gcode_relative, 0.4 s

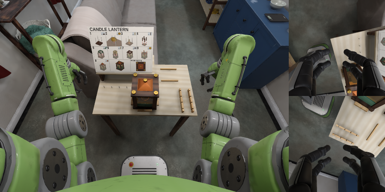R 494 -349 1085, 0 0 -100, 90 43 0, 32, tips 18 -24 147, 18 24 146, -18 24 146, -18 -24 146. L 495 348 1084, 0 0 -100, 96 -27 0, 34, tips 18 25 146, 18 -25 147, -18 -24 146, -18 24 146. Base. Camera 101 0 1651, 50 0 -87, 0 -100 0

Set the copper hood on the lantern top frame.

M2
